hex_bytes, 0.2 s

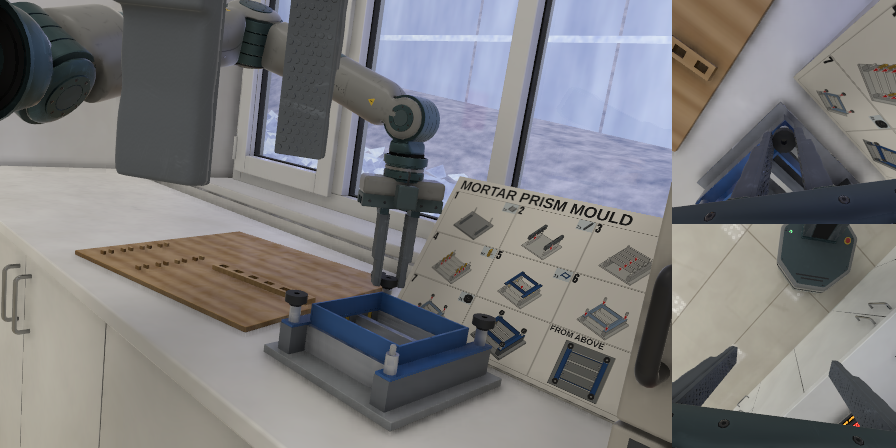R -30 14 232, 0 100 0, 21 0 98, 128. L 120 260 943, 0 100 0, 99 0 13, 29. Base. Camera 361, 2 19 98, 99 -13 0

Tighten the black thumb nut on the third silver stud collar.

80080080080080080000080580080181A80BD6AFFF800800800
